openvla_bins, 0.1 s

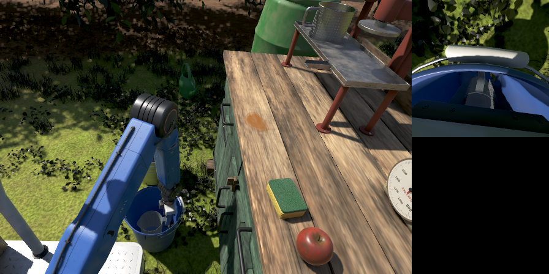R -209 436 1367, -15 74 65, 30 66 -69, 50. Camera 1392, 9 -74 -67

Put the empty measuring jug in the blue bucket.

130 115 117 128 130 125 99
